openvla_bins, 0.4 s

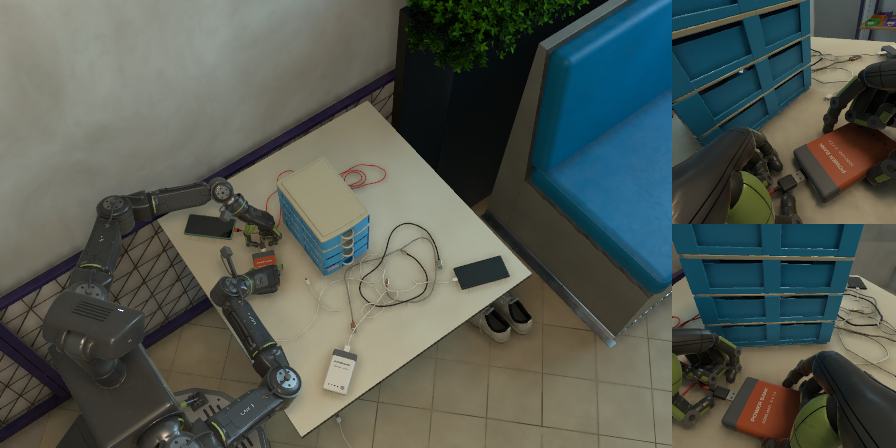R -203 133 2004, -8 -6 100, 98 -18 7, 40, tips 14 10 124, 16 84 125, 6 45 63, -10 43 56, -22 42 51. L -215 69 2067, 5 84 54, -100 7 -2, 15, tips 17 -26 106, 17 -68 108, 6 -44 74, -10 -41 66, -22 -39 59. Base. Camera 1812, -2 -50 -86

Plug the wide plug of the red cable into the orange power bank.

128 128 128 128 128 128 66 128 128 128 128 128 128 128 128 128 128 128 128 128 128 128 128 129 130 128 128 128 24 128 124 128 128 131 128 128 128 128 128 128 128 128 128 128 128 128 128
